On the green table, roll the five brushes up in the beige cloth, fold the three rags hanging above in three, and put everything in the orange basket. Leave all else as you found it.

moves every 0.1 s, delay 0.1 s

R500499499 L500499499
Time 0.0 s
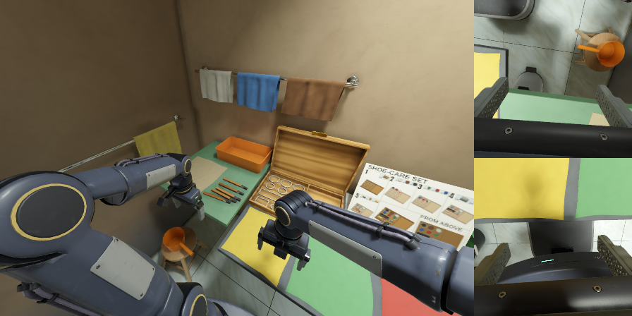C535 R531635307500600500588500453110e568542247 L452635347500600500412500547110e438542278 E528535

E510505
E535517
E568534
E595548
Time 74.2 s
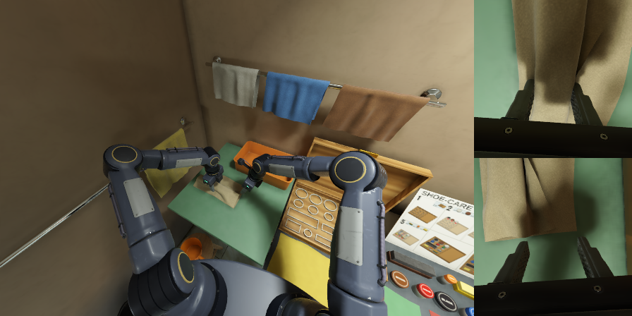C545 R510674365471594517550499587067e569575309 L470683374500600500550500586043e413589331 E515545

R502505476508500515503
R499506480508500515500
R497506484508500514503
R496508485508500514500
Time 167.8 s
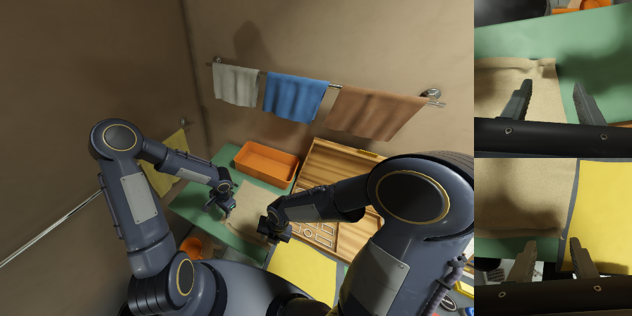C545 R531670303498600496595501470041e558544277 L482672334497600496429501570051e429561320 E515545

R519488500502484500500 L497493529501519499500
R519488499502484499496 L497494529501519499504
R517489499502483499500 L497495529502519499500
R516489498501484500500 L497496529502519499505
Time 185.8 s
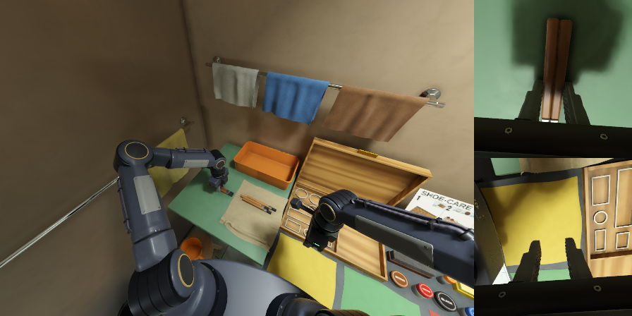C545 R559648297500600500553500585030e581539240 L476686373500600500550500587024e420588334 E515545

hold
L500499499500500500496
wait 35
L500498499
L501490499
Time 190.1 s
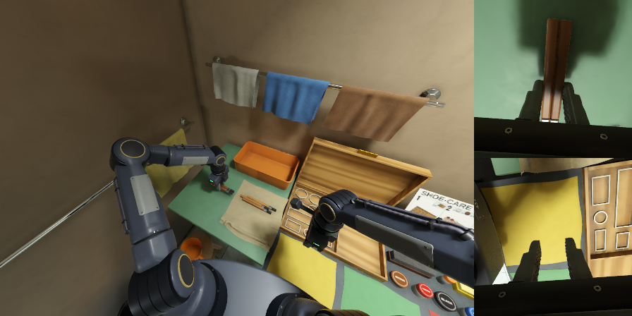C545 R559648297500600500553500585030e581539240 L477679373500600500550500587023e420585333 E515545

L521486489e509496502
L530487484e516494504
L537488480e522493506
L539491479e524496508
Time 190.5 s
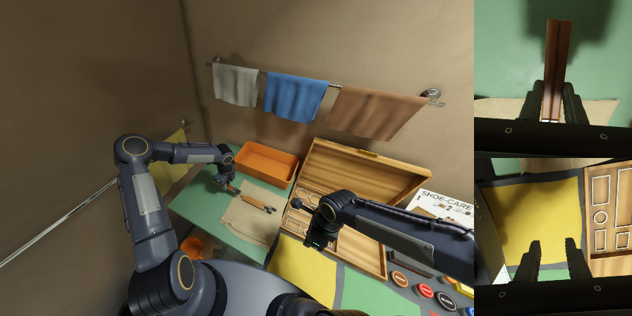C545 R559648297500600500553500585030e581539240 L487674368500600500550500587023e424581333 E515545

L540494478e525499509
L536498480e525501509
L534501482e525503509
L533503483e526505509
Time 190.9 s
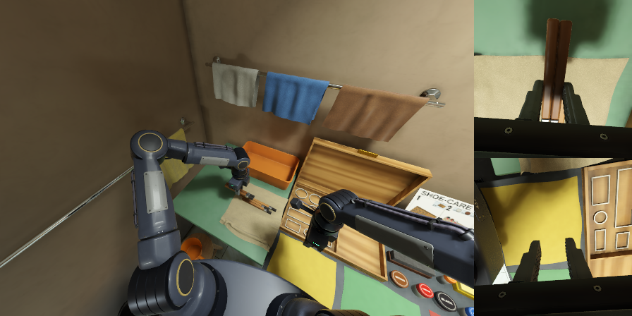C545 R559648297500600500553500585030e581539240 L503672359500600500550500587023e434580336 E515545

L534504483500500500500e528506508
L532505484e528506507
R500499499 L528505485e525506506
L521506488
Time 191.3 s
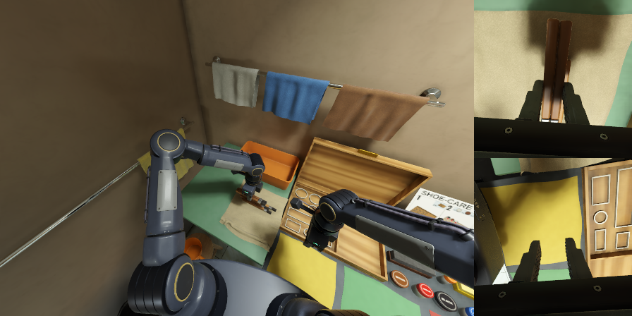C545 R559648297500600500553500585030e581539240 L517674353500600500550500587023e446582340 E515545

L515506492
L509506495
L504506497
L502506497
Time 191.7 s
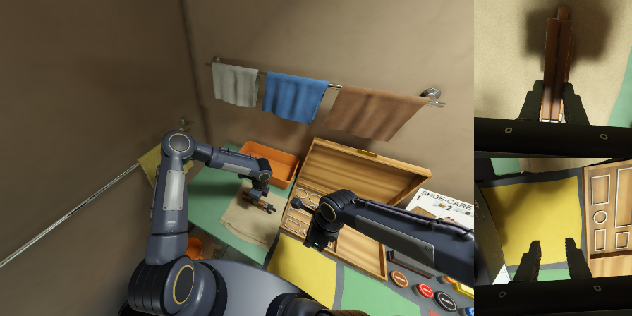C545 R559648297500600500553500585030e581539240 L523677350500600500550500587023e452584341 E515545

L502506498
L501506498
L500506499
L500504499
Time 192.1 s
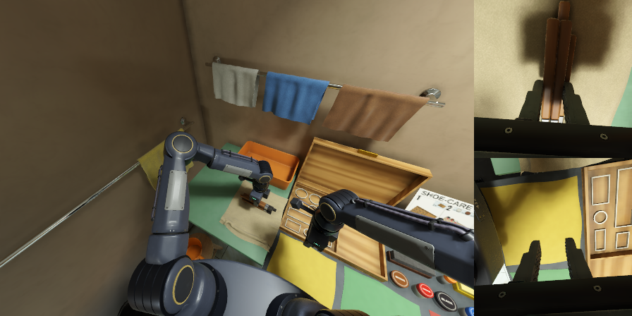C545 R559648297500600500553500585030e581539240 L523680349500600500550500587023e454586342 E515545

hold
hold
L499499499
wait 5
L499501499
L499503499
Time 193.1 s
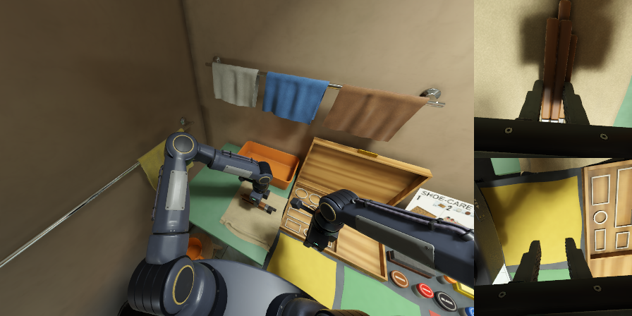C545 R559648297500600500553500585030e581539240 L523681349500600500550500587023e454586342 E515545

L500503499
L500502499500500500510
hold
hold
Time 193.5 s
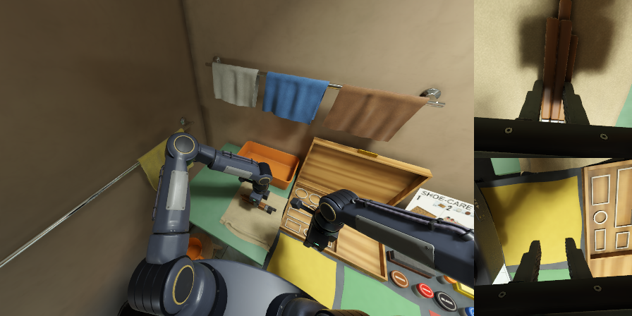C545 R559648297500600500553500585030e581539240 L523682349500600500550500587023e454587343 E515545

hold
hold
hold
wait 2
R499504505500499500500 L499490499
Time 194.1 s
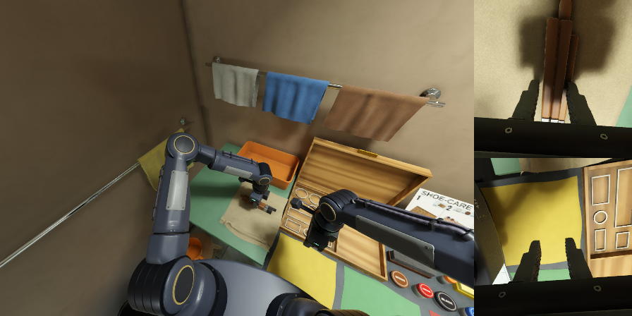C545 R559648297500600500553500585030e581539240 L523682349500600500550500587033e454587343 E515545

R499509511500498500500 L499480500
R500511516500498500500 L499479500
R499511519500498500500 L498485501
R498513524 L496490505
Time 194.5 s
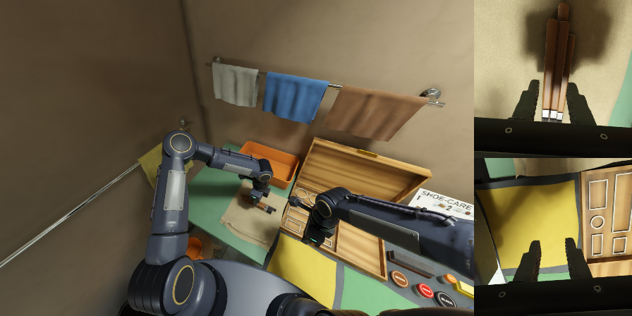C545 R559651301499600500551500586030e581540247 L523676349500600500550500587033e453584341 E515545

R497514529 L494494510e493503501
R497515535 L491497517
R495515539 L488498522500500500497
R495516542 L486497526
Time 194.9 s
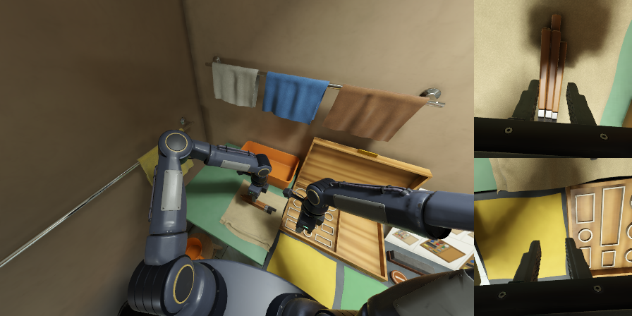C545 R558657313499600500550501587030e580543262 L521673354500600500550500587033e450583341 E515545

R495516542 L487497527
R496516538 L489498526501500500496
R496515535501500500497 L491499523
R497514529 L494500518
